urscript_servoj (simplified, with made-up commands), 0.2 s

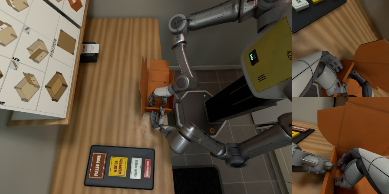R joints 59 24 -87 112 19 -87 133, 554 79 38, 7 35 -93, 93 -35 -7, 31, tips 15 28 134, 28 78 137, 6 73 135, -11 74 131. L joints 11 23 -11 119 56 -84 102, 561 126 76, -3 -97 -25, -55 -20 81, 47, tips 13 -19 134, 25 -83 136, 6 -82 136, -11 -83 131. Torso joints 785. Base. Camera 654 307 814, -4 -34 -94, -100 5 3
right: servoj([1.0265, 0.4234, -1.5219, 1.9477, 0.3260, -1.5211, 2.3174])
right: rq_move(178)
right: set_thumb([0.015, 0.028, 0.134])
right: set_index([0.028, 0.078, 0.137])
right: set_middle([0.006, 0.073, 0.135])
right: set_ring([-0.011, 0.074, 0.131])
left: servoj([0.1996, 0.3934, -0.1847, 2.0687, 0.9688, -1.4584, 1.7780])
left: rq_move(141)
left: set_thumb([0.013, -0.019, 0.134])
left: set_index([0.025, -0.083, 0.136])
left: set_middle([0.006, -0.082, 0.136])
left: set_ring([-0.011, -0.083, 0.131])
set_torso([0.785])
set_base([0.000, 0.000, 0.0000])

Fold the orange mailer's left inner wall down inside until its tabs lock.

right: servoj([1.0269, 0.4198, -1.5218, 1.9421, 0.3240, -1.5056, 2.3119])
right: rq_move(176)
right: set_index([0.029, 0.078, 0.137])
left: servoj([0.2009, 0.3862, -0.1903, 2.0658, 0.9781, -1.4575, 1.7761])
left: rq_move(144)
left: set_middle([0.006, -0.079, 0.136])
left: set_ring([-0.011, -0.084, 0.131])
set_base([0.000, 0.000, -0.0004])
